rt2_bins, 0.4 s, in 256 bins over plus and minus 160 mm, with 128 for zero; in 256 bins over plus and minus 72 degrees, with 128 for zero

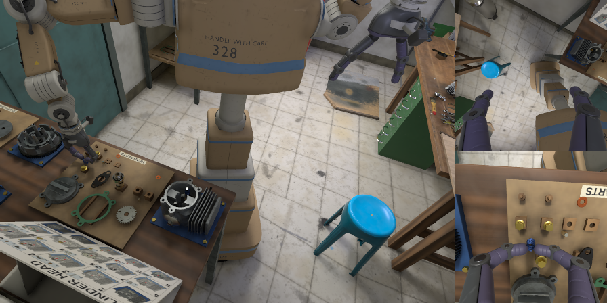R 195 -525 16, 0 0 -100, 44 90 0, 9, tips 0 -13 130, 0 12 131. L 345 220 485, 0 0 -100, 0 -100 0, 126, tips 0 75 146, 0 -74 147. Base. Camera 841 -165 790, -66 14 -74, 9 99 10

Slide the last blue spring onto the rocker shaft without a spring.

0 133 135 145 128 128 128 255 128 129 127 128 126 127 128 128 128 128 128 128 0 128 128 128 128 128 128 128 128 128
